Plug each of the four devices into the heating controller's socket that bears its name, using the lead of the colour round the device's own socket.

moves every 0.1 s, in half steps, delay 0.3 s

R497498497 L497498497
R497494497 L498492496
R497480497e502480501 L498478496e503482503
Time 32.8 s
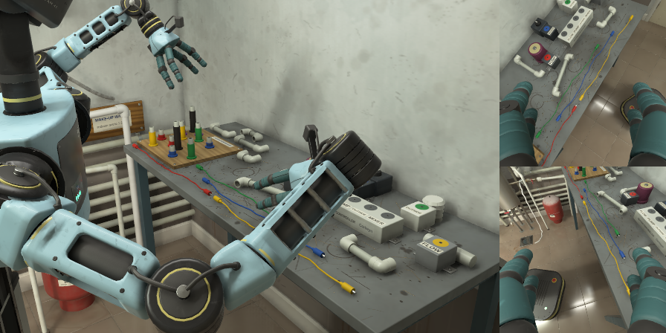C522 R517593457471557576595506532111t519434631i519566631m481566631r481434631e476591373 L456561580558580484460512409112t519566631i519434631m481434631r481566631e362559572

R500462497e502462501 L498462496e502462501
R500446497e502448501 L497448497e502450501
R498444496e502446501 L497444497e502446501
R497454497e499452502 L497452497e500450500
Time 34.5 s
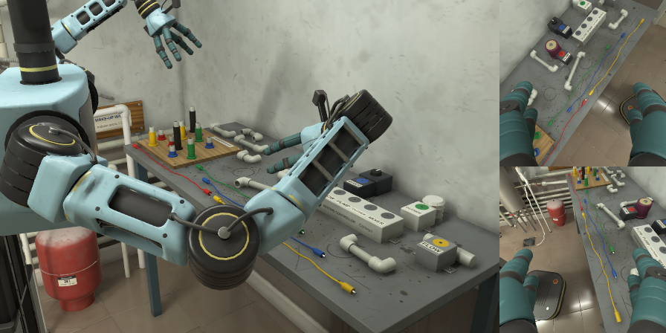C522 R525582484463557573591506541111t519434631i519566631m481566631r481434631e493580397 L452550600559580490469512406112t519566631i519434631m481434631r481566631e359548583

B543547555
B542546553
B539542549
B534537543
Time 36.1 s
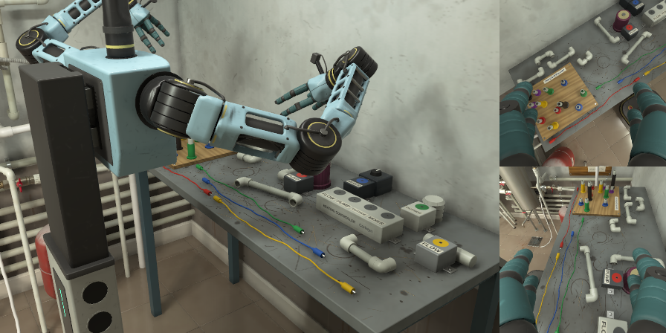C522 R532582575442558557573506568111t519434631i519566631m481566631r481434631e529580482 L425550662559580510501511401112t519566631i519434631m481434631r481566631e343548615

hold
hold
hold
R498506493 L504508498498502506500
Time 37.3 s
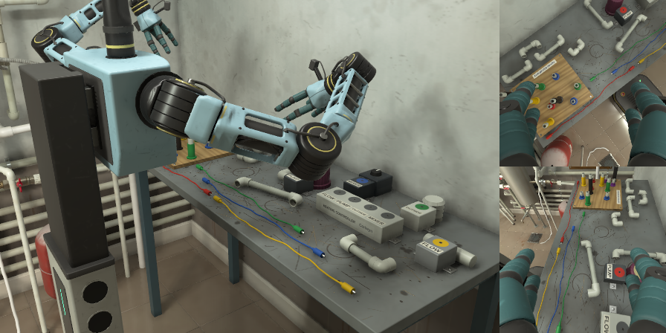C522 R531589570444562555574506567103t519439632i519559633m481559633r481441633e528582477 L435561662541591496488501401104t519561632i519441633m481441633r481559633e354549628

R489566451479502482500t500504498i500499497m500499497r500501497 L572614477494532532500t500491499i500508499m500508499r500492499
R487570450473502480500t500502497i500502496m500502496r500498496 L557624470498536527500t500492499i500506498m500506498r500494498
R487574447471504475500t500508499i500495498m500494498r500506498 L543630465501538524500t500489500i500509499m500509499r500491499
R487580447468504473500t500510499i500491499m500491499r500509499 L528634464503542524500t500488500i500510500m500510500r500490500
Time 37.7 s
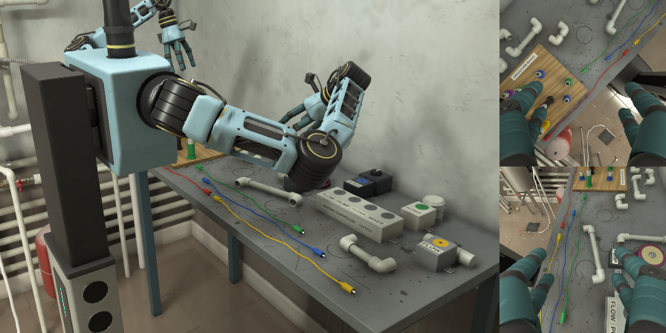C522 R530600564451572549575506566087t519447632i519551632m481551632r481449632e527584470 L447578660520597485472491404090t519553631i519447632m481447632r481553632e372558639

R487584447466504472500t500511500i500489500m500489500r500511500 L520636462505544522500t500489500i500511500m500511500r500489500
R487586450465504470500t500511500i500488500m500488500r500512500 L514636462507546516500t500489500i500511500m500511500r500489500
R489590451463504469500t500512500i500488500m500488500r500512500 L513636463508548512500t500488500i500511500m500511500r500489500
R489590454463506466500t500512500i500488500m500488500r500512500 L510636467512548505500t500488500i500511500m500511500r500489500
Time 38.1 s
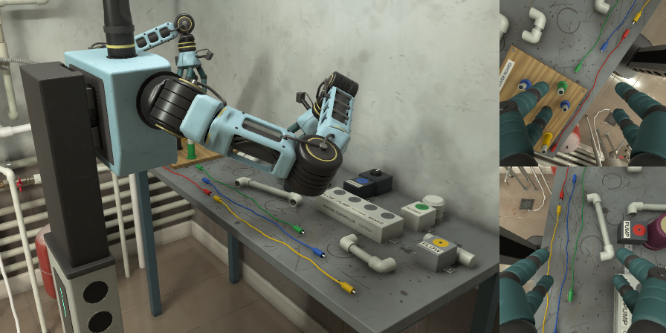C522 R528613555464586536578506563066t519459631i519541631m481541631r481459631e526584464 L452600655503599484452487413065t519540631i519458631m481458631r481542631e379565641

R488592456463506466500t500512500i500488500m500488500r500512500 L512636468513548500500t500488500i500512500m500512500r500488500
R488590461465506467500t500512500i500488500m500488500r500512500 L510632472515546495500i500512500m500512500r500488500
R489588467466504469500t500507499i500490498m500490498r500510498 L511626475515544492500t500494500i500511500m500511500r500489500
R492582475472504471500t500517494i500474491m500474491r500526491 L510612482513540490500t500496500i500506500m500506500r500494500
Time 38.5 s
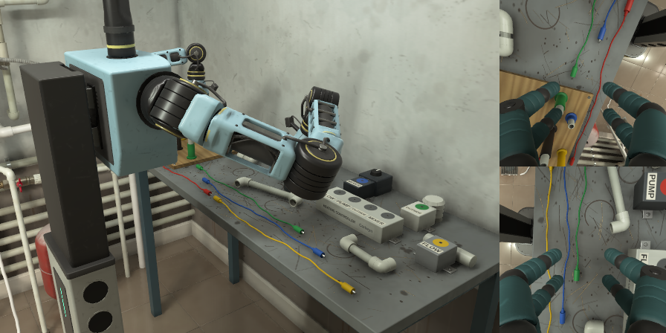C522 R527629547482597518581504559038t519474631i519528631m481528631r481472631e526584462 L454623650496599490431490428038t519525631i519471632m481471632r481529632e381571641

R494572482478502476500t500505498i500492498m500492498r500508498 L509596487511532491500t500495499i500507498m500507498r500493498
R495558488486502483500t500513496i500481493m500481493r500519493 L505574491508522494500t500487495i500518493m500518493r500482493
R496542492491502489500t500493503i500510504m500510504r500490504 L502552494507514495500t500499500i500501500m500501500r500499500
R497526495 L501530496t500503501
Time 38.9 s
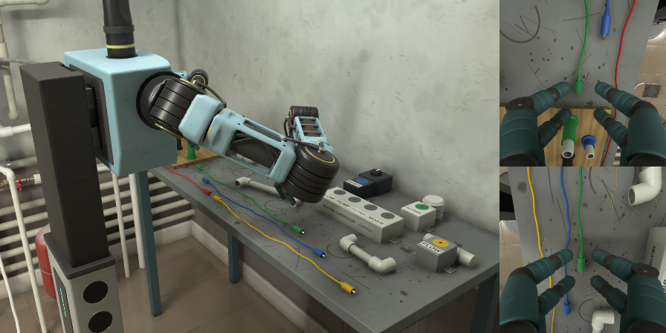C522 R526642543497600503582501557007t519486628i519510627m481510627r481490627e525587465 L456641648499600498417498444023t519519631i519480631m481480631r481520631e381576640

hold
hold
hold
hold
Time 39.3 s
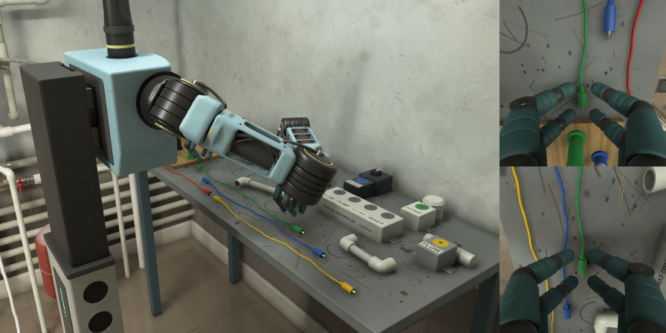C522 R526647543500600500583500556021t519481631i519518631m481518631r481482631e524589466 L456647647500600500414500448022t519519631i519481631m481481631r481519631e381578639

hold
hold
R500498497 L498498496
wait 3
R500504497 L498504499500498500500
R500512497 L498512499500496500500
R500524497 L498522499500494500500e507504501
R500532497 L501530498500492500500
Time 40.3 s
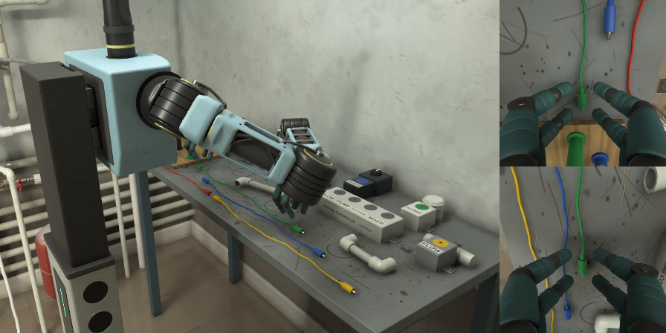C522 R526647543500600500583500556023t519480631i519520631m481520631r481480631e524589466 L456647647500600500415500448023t519520631i519480631m481480631r481520631e381578639

R498538496 L501536498
R498540496 L500540500
R498538496 L498538499
R500532497 L498532499
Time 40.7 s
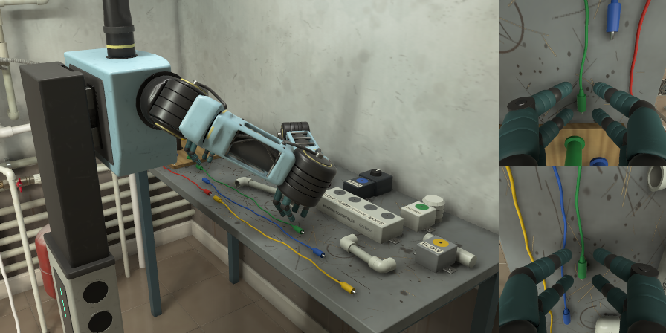C522 R526650543500600500583500556023t519480631i519520631m481520631r481480631e524591466 L456650647500600500416500445023t519520631i519480631m481480631r481520631e382579639

R500522497 L498522499
R500514497 L500512497
L500506497
R498504499
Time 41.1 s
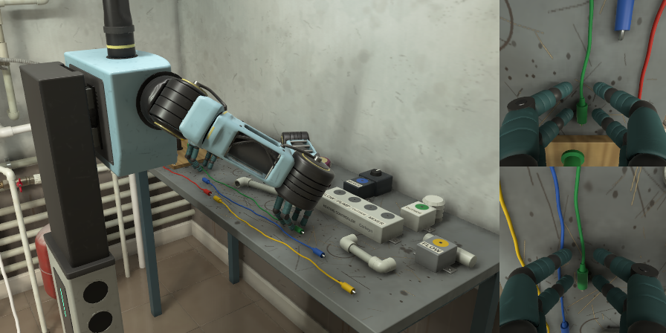C522 R526656542500600500583500556023t519480631i519520631m481520631r481480631e523592466 L456657647500600500417500444023t519520631i519480631m481480631r481520631e383581639

hold
hold
R498500499
R498498499t500504500i500495500m500495500r500505500 L498500499t500495500i500505500m500505500r500495500
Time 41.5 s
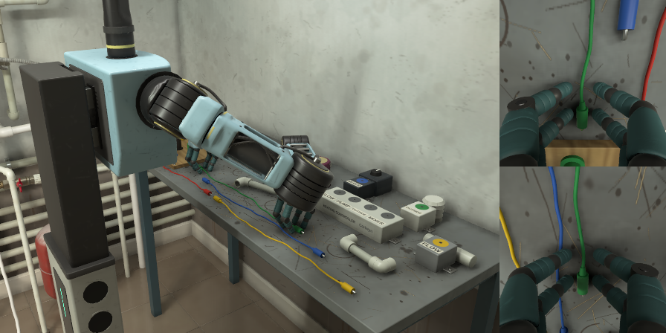C522 R526658542500600500583500556023t519480631i519520631m481520631r481480631e522592466 L456658647500600500417500444023t519520631i519480631m481480631r481520631e383581639

hold
Rt500504500i500495500 Lt500495500i500505500m500505500r500495500
Rt500504500i500495500m500495500r500505500 Lt500495500i500505500m500505500r500495500
Rt500504500i500495500m500496500r500504500 Lt500499500i500502500m500502500r500498500
Rt500501500i500499500m500499500r500501500 Lt500488494i500519491m500519491r500481491
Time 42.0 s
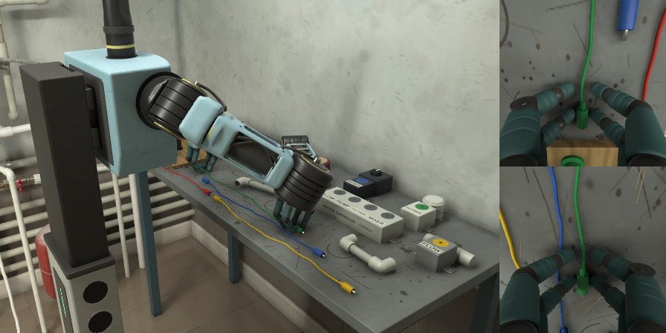C522 R526658542500600500583500556014t519484631i519515631m481515631r481485631e522592466 L457658647500600500417500444014t519515631i519485631m481484631r481515631e383581639

Rt500506497i500489495m500488495r500512495 Lt500478488i500533479m500535479r500466479
Rt500515492i500476486m500474485r500526485 Lt500475484i500537472m500540471r500460471
Rt500523487i500466476m500463475r500537475 Lt500478486i500533475
Rt500523486i500467474m500460470r500540470 Li500532476
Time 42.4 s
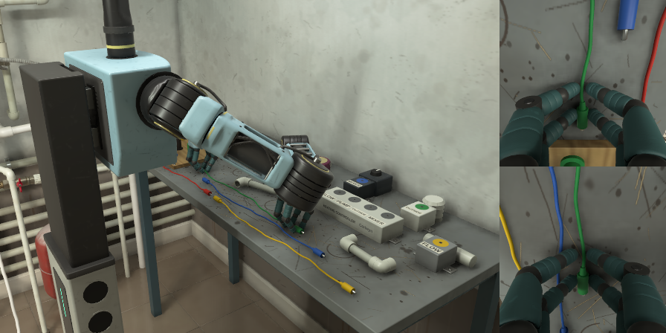C522 R526658542500600500583500556007t519487630i519511630m481514631r481486631e523592466 L456658647500600500417500444000t519508628i519493628m481488630r481512630e383581639

Rt500524485i500465472m500459468r500542468 Lt500477486i500533474m500539470r500459469
Rr500542467 Lt500476484i500535472m500541468r500458467
Ri500465471m500459467
R498496499 L498496499
R498492499 L498492499
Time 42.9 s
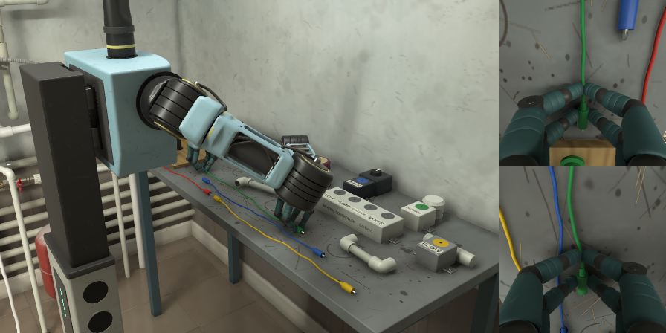C522 R526658542500600500583500556000t519492628i519506628m481511630r481488630e523592466 L456658647500600500417500444000t518507628i519494628m481489630r481512630e383581639

R500484497 L500484497
R500478497 L500476497
R497468500 L502466494
R495460503 L502458491
R494450508 L505450488
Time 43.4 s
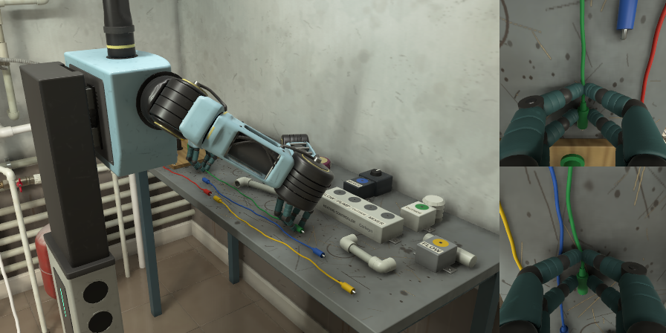C522 R526656542500600500583500556000t519492628i519506628m481511630r481488630e523592466 L456656647500600500417500444000t518507628i519494628m481489630r481512630e383580639

R492444509 L506446487
R492448509 L506448487
R494456508 L505454488
R495472503 L502470494
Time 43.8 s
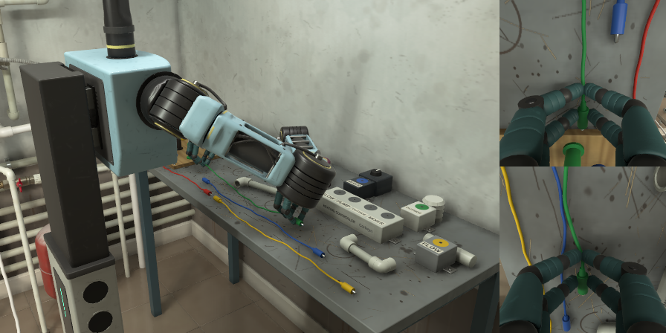C522 R526650543500600500583500556000t519492628i519506628m481511630r481488630e524590467 L457650646500600500417500444000t518507628i519494628m481489630r481512630e382578639

L501484496
hold
hold
L500498497
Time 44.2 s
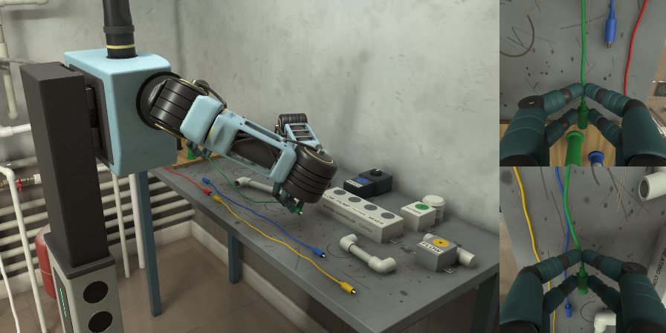C522 R525643545500600500583500556000t519492628i519506628m481511630r481488630e525588468 L458643645500600500417500444000t518507628i519494628m481489630r481512630e382577640

hold
B500496500
B500485500
R501498496 B500470500
B501456499
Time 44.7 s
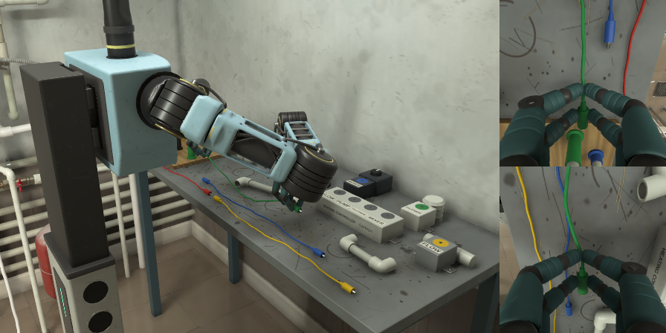C522 R525643545500600500583500556000t519492628i519506628m481511630r481488630e525588467 L458643645500600500417500444000t518507628i519494628m481489630r481512630e382577639

B501448499
B501446499
Lt500477485 B500451499
B500461500
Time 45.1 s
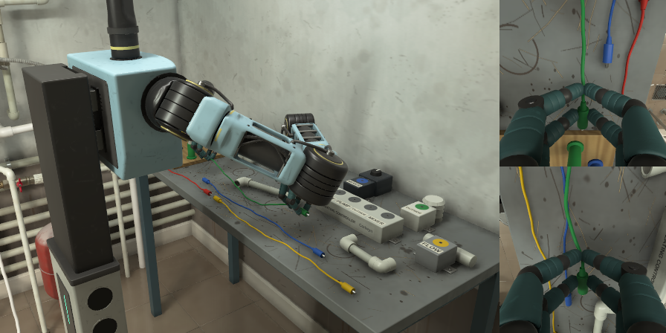C522 R535643530500600500583500556000t519492628i519506628m481511630r481488630e535588453 L468643630500600500417500445000t518506627i519496627m481489630r481512630e393577626

B500475500
B500490500
hold
hold
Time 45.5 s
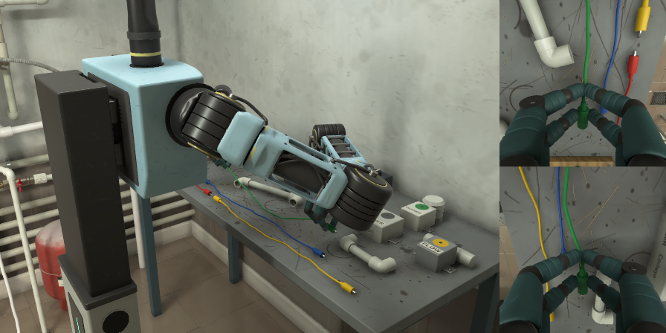C522 R545643515500600501583500556000t519492628i519506628m481511630r481488630e545588439 L478642616500600501417500445000t518506627i519496627m481489630r481512630e402577611

hold
hold
hold
hold
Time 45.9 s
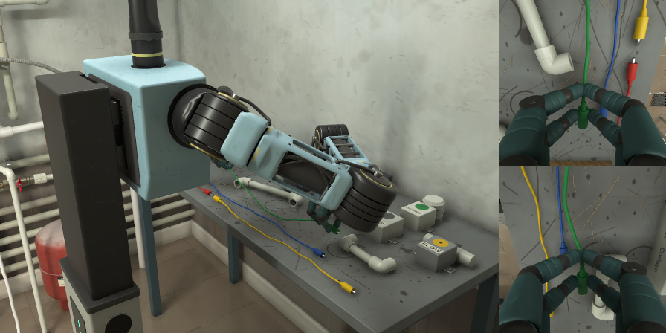C522 R544643516500600500583500556000t519492628i519506628m481511630r481488630e545588439 L478643617500600500417500445000t518506627i519495627m481489630r481512630e402577611

hold
hold
hold
hold
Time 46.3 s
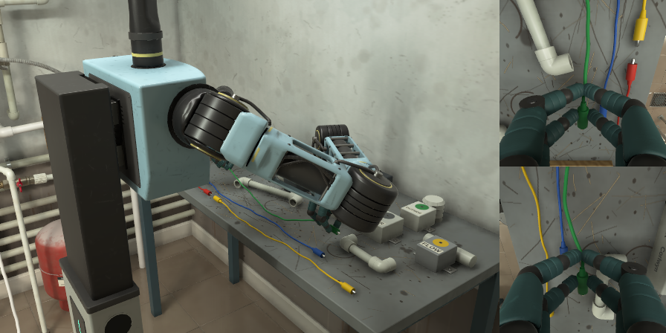C522 R545643515500600500583500556000t519492628i519506628m481511630r481488630e545588439 L478643616500600500417500445000t518506627i519495627m481489630r481512630e402577611

hold
R500484500503502500500 L504482493497500497500
R503468505506504500500 L510464488494498492500
R513450509510506498500 L523444483487494484500
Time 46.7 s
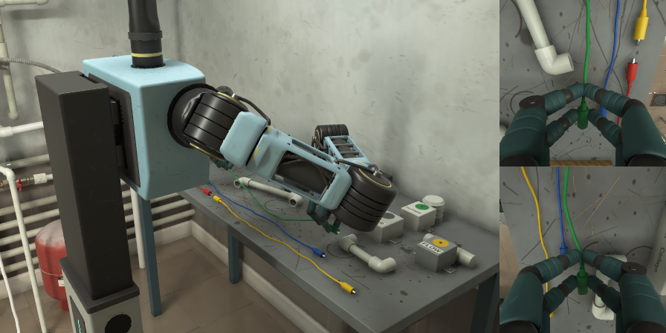C522 R545643515500600500583500556000t519492628i519506628m481511630r481488630e545588439 L478643616500600500417500445000t518506627i519495627m481489630r481512630e402577611

R522442511514510496500 L532434477481492479500
R535440511518514494500 L542434472474490472500m500541467
R545444512521518494500 L547438469469488468500
R552452510524520494500 L549446470467486464500
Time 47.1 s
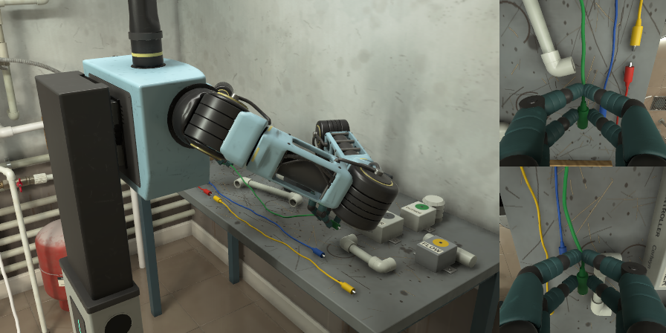C522 R546636517501600505584497553000t519492628i519506628m481511630r481488630e546586438 L481636614507600494418502443000t518506627i519495628m481489630r481512630e401575611

R553458508524520494500 L550454472466484466500
R554464507525520492500 L549460473464484465500
R554468507525522492500 L549466473463484466500
R554472507525522492500 L548472475463482466500
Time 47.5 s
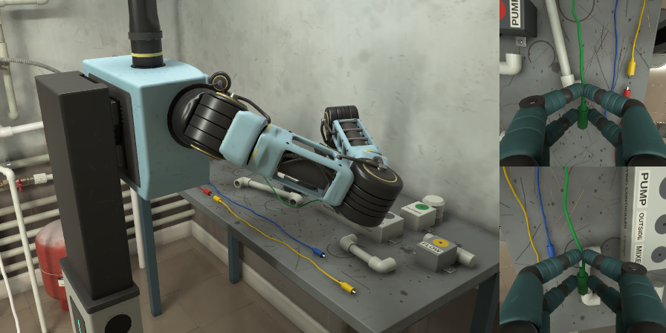C522 R554628519505599516589488543000t519492628i519506628m481511630r481488630e546583435 L490627609526594479423506436000t518506627i519495628m481489630r481512630e399573611

R556474505525522492500 L549476473465482467500
R556478505526522494500 L549478473465482467500
R557480507526522494500 L550480472465482467500
R557480507528522492500 L552484473465480467500
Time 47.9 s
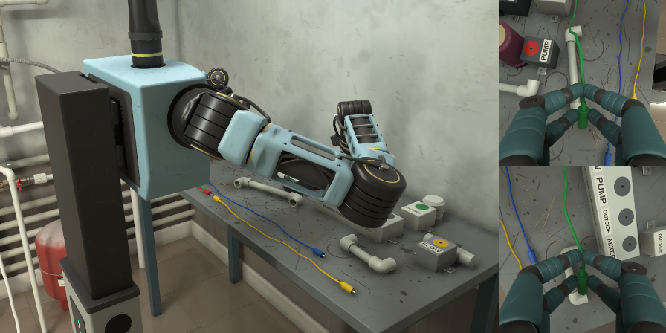C522 R564623521512595528593480530000t519492628i519506628m481511630r481488630e546582430 L498621604545582464431506428000t518506627i519495628m481489630r481512630e398573611

R557482507528522492500 L553486472463478469500
R557482507529524493500 L554488470463478469500
R559484508529524493500 L557490467464478472500
R560484506531524495500 L561494465464476472500
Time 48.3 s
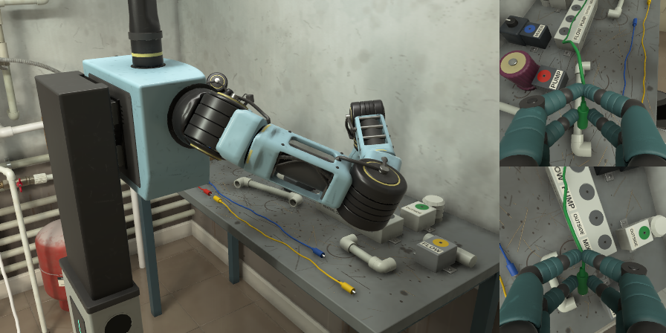C522 R573620523519589540595473515000t519492628i519506628m481511630r481488630e545582427 L507618600562564455440502420000t518506627i519495628m481489630r481512630e398576610

R562488508532524493500 L565496461462476473500
R563488509536526494500 L570498457464474475500
R565490510536526494500 L575500451465472476500
R566490512541526495500 L582502446467470477500
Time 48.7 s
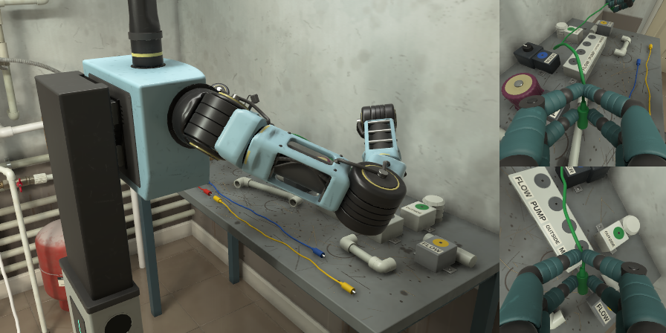C522 R582618525527582550595469499000t519492628i519506628m481511630r481488630e543582424 L516617595575546452449495414000t518506627i519495628m481489630r481512630e400584608

R568492513541526495500 L587504440466470479500
R568496516545526496500 L591508436469470481500
R567500517545524496500 L591508433475470484500
R563504519547522498500 L591510430480470486500
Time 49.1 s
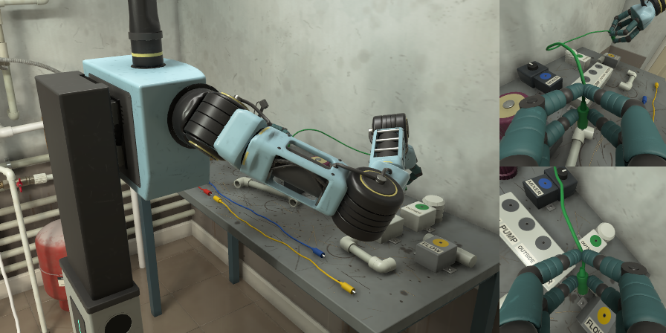C522 R593616527537570561593469479000t519492628i519506628m481511630r481488630e542584423 L529616588587526458461483410000t518506627i519495628m481489630r481512630e407594604

R560508522549518497500 L591512427486470486500
R552514526549514497500 L592514423496470486500e603500493
R545522530551512496500 L590518419504470485500e613496488
R533530536551510496500 L588524415515468489500e620498473
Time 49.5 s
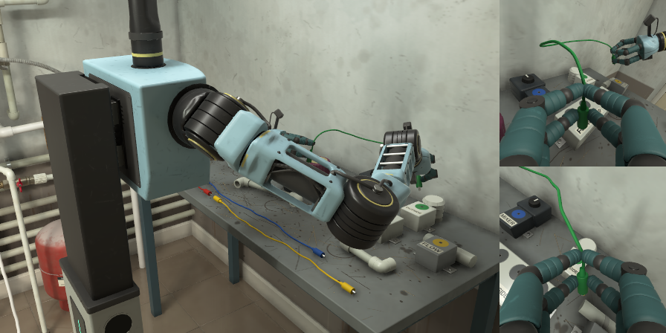C522 R605616530546553571589476460000t519492628i519506628m481511630r481488630e540589425 L545618578595513470474472407000t518506627i519495628m481489630r481512630e418602599

R521538544551508493500 L587528413522468490500
R510544547548504493500 L583530408529466493500
R503548549543502492500 L579532407531464497500
R501548543535498496500 L568534416530468499500
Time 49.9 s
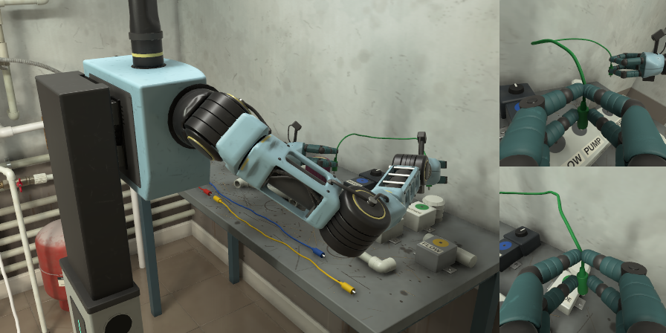C522 R613620537552528581585490449000t519492628i519506628m481511630r481488630e538596431 L562621564599505489491477403000t518506627i519495628m481489630r481512630e436603595

R501546533528496498500 L558536429526472501500
R500540521518492500500 L541534451517478501500
R501530514513492500500 L527530468512484502500
R499518507 L511520483
